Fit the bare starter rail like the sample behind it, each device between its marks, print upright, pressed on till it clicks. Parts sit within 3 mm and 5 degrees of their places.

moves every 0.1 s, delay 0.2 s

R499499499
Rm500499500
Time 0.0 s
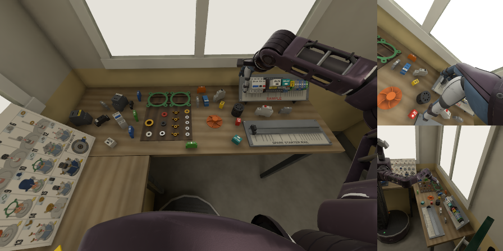C557 R555588361500600500508500600081t513490603i518589604m503590605r489590602l476588586e596546285

Ri498500500m500484499r500491501l500498501
Ri496500500m500463488r500464495l502480506
Ri496500500m501454468r502447472l505455497
Ri497500500m502466463r502458456l506449473
Rl503469461
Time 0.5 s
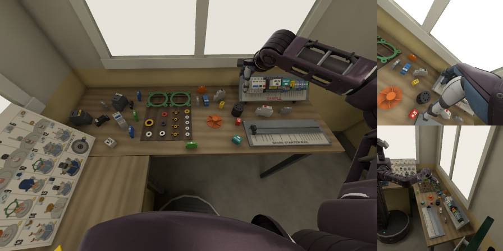C557 R555588361500600500508500600072t513490603i515589604m503561598r489564601l478574591e597546285

Rr501497483l502491469
Rm500499495l500500489
Rm500500496r500501496l501500496
R499497499
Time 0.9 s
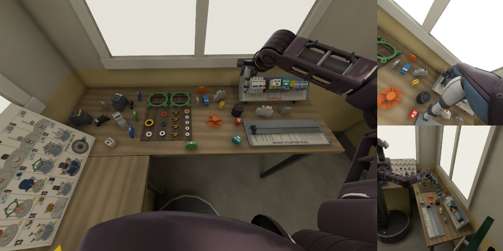C557 R555588361500600500508500600060t513489603i513589604m505536566r492533559l482532553e597546285

R499490499l500501498e500491500
R499480499r500500499e500482500
R498474499e500476500
R498475499e500477500
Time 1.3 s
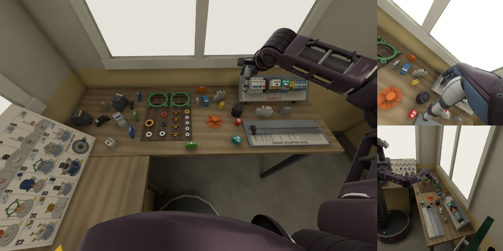C557 R555588361500600500508500600061t513489603i513589604m505537563r492534556l482533550e596547285

R499480499e500479500
R499488499e501485499
Re501493499
hold
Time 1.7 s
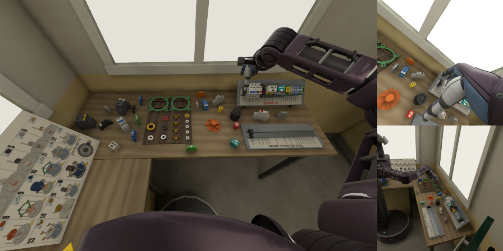C557 R555587361500600500508500600061t513489603i513589604m505537563r492534556l482533550e596546285

hold
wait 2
B500500501
B500500507
B500501517
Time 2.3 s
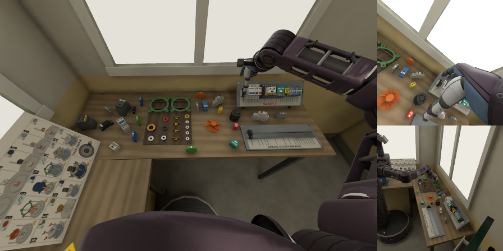C557 R555588361500600500508500600061t513489603i513589604m505537563r492534556l482533550e596545285

B500501528
B501501538
B501501547
R499500500 B501502555
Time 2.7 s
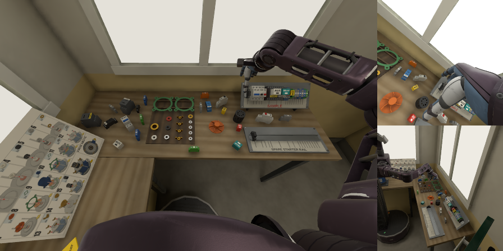C557 R554588361500600500508500600061t513489603i513589604m505537563r492534556l482533550e596545285

B500503562
B500503570
B501503574
B501502578
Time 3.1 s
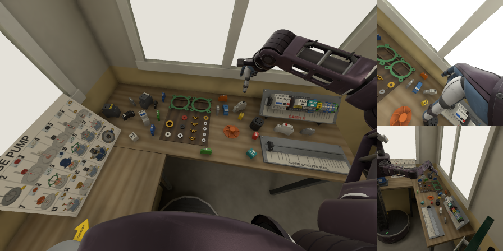C557 R554588361500600500508500600061t513489603i513589604m505537563r492534556l482533550e596545285

B501503580
B501503582
B501503580
B500503579
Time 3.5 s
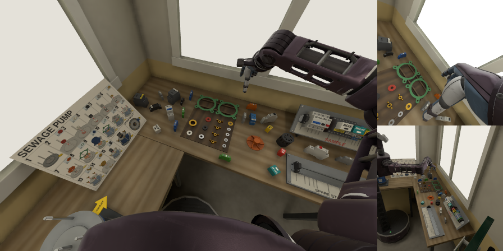C557 R554588361500600500508500600061t513489603i513589604m505537563r492534556l482533550e596545285

B500503575
B501502569
B501502563
B501502557
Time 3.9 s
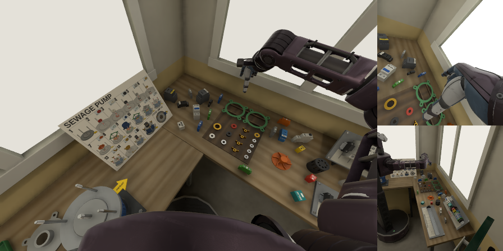C557 R555588361500600500508500600061t513489603i513589604m505537563r492534556l482533550e596545285

B500502548
B500501538
B500501528
B501500518
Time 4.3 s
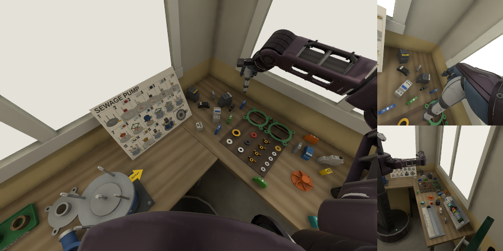C557 R555588361500600500508500600061t513489603i513589604m505537563r492534556l482533550e596545285

B500500507
hold
hold
hold
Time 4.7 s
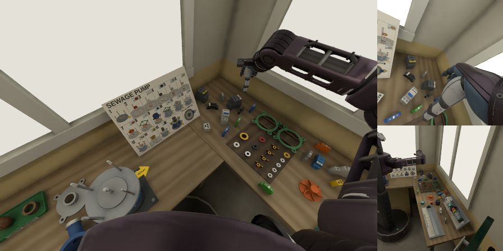C557 R555588361500600500508500600061t513489603i513589604m505537563r492534556l482533550e597545285

hold
hold
R499509501t500505501i500496501
R498519503500501500500
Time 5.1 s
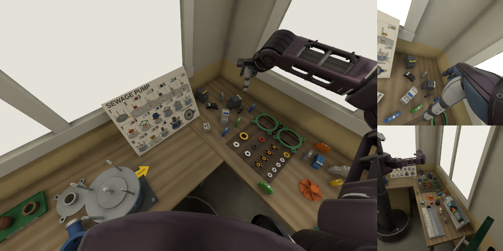C557 R555588361500600500508500600061t513489603i513589604m505537563r492534556l482533550e596545285

R498531506500502500500t500507501i500493501
R497539509500502500500t500508502i500491502
R497546510500503500500t501524502i501476502m500500498r500500498l500500498
R498549511501503500500t500508501i500492501m500500499r500500499l500500499
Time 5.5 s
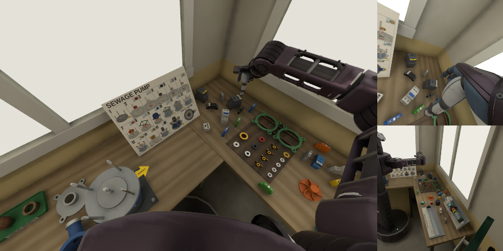C557 R554597363500600500510500599051t513496605i513582605m505537563r492534556l482533550e595549286

R498550511501503500500t501518499i501483499m500500498r500500498l500500498e487523510
R497550511501503500500t499488498i499512498m500500501r500500501l500500501e485523510
R497549511500503499500i499514498e483525509
R497548510500503500500e481526510
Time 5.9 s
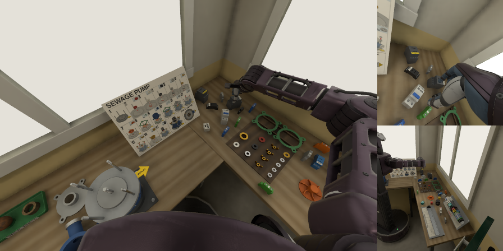C557 R554617367500600500514500599024t513514606i514564607m505537561r492534554l482533548e591558290

R498544509501503500500t500494499
R498536507501502500500i500502500
R498526504
R498517502
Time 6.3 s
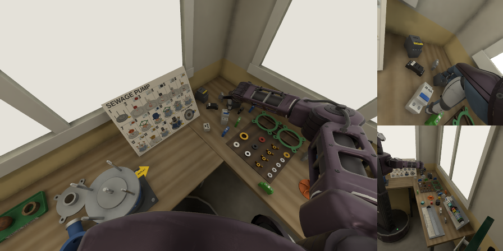C557 R553636371500600500518500598047t512499605i512580605m505537562r492534555l482533550e584568294

R499509500
R499504500
hold
R499500499500501500500
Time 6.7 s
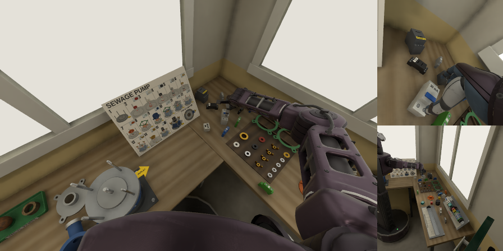C557 R553643373500600500518500598048t513498604i512581605m505537562r492534555l482533550e580573295

R499499499
hold
hold
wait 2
R499498499
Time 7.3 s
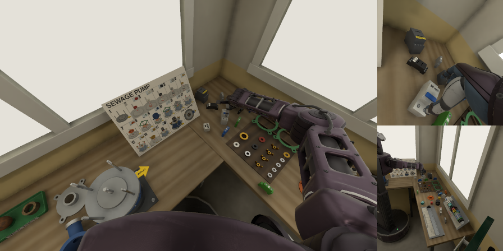C557 R553643373500600500519500598048t513498604i512581605m505537562r492534555l482533550e580573295

hold
hold
hold
R500508499
R501516499
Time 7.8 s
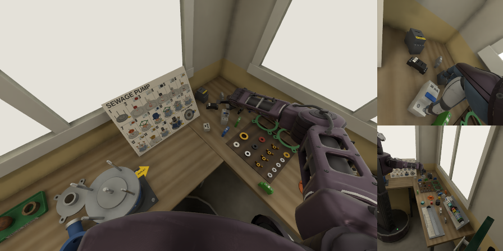C557 R553642373500600500519500598048t513498604i512581605m505537562r492534555l482533550e580573295

R501520499
R501518499501500499500
R500514499
R499509499
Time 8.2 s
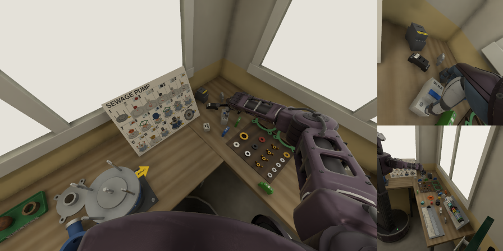C557 R553649373500600500519500598048t513498604i512581605m505537562r492534555l482533550e578576295

R499504499
hold
hold
hold
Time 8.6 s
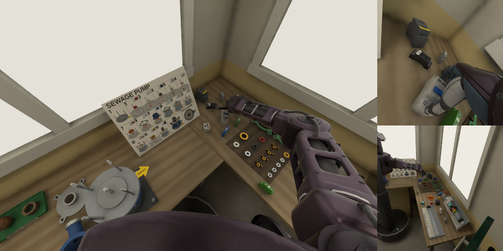C557 R554652372500600500519500598048t513498604i512581605m505537562r492534555l482533550e577579294

Rt500512500i500488500
hold
Rt500511500i500489500
Rt500510500i500489500
Rt500510500i500489500
Rt500501500i500498500
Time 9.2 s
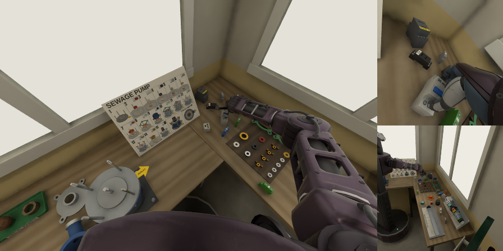C557 R554652372500600500519500598032t513508605i512569605m505537562r492534555l482533550e577579295

Rt501506500i501494499m500500498r500500498l501500499
Rt501512498i502488497m500500497l501500498
R499494499t501513498r500500497
R499484499t501517497i502484497m500500497l501500498e506489502
R499472498r500500498l500500498
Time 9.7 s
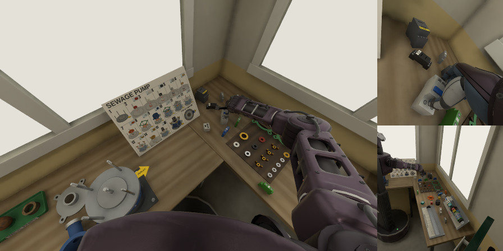C557 R554652373500600500519500598027t513511605i513564605m505537560r492534554l482533549e577579295

R500465495i501484497m500500497r500500498l500500498
R501466490r500500498l500500498
R503470485500501500500
R505478478m500500498r500500498l500501498
